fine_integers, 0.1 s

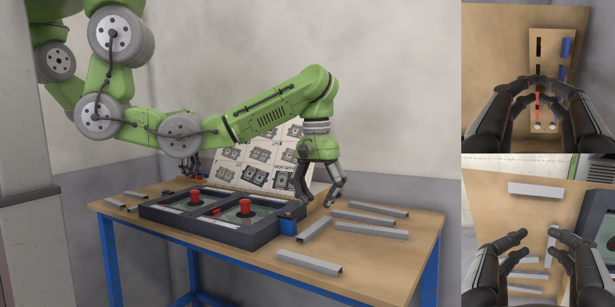R 341 -508 121, 0 0 -100, -12 99 0, 32, tips 18 -24 147, 18 24 146, -18 24 147, -18 -24 147. L 651 262 40, 0 0 -100, 100 0 0, 0, tips 18 8 146, 18 -5 146, -18 -10 147, -18 8 147. Base. Camera -318 -818 351, 75 64 -16, 64 -76 -7
34052,-50784,12105,-1812,31352,-65,3163,1845,-2407,14660,1842,2356,14642,-1842,2428,14676,-1842,-2422,14660,65069,26194,4043,22254,22174,16,0,1811,761,14587,1842,-520,14603,-1842,-1003,14659,-1842,819,14670,0,0,0

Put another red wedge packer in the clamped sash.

34045,-50782,12112,-1814,31364,-68,3132,1828,-2360,14715,1842,2324,14634,-1842,2438,14671,-1842,-2431,14655,65103,26188,5160,22256,22169,10,0,1810,515,14476,1842,-131,14423,-1842,-386,14445,-1842,181,14408,15,3,1
